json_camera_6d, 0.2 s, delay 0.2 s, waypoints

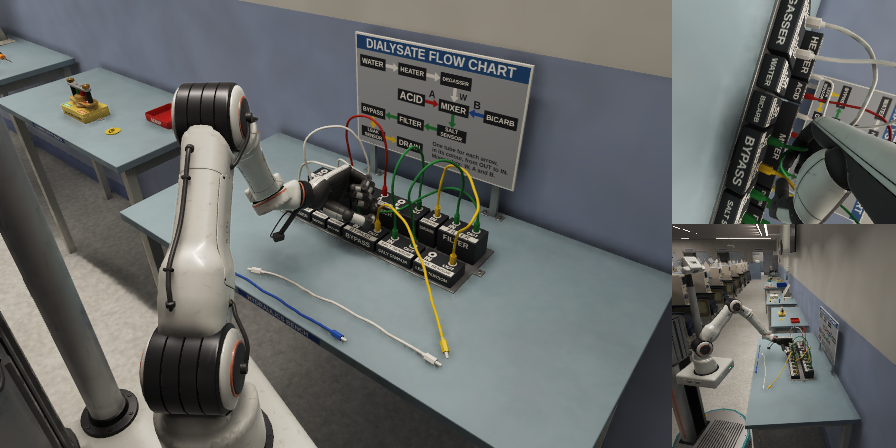R 104 -23 1335, 92 39 5, 19 -55 81, 8, tips 24 45 155, 25 87 156, 9 62 105, -14 58 94, -30 55 85. Base. Camera 836, -5 -82 -57
{"arm": {"position": [0.104, -0.023, 1.335], "rotation": [-0.343, 0.739, 0.580, 0.193, -0.549, 0.813], "gripper": 0.008, "thumb": [0.024, 0.045, 0.155], "index": [0.025, 0.087, 0.156], "middle": [0.009, 0.062, 0.105], "ring": [-0.014, 0.058, 0.094], "little": [-0.030, 0.055, 0.085]}, "base": [0.000, 0.000, 0.000]}

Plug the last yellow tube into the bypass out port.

{"arm": {"position": [0.067, -0.038, 1.317], "rotation": [-0.344, 0.742, 0.575, 0.192, -0.544, 0.817], "gripper": 0.009, "thumb": [0.024, 0.044, 0.154], "index": [0.024, 0.088, 0.157], "middle": [0.009, 0.062, 0.105], "ring": [-0.014, 0.058, 0.093], "little": [-0.030, 0.055, 0.085]}, "base": [-0.001, 0.000, 0.000]}
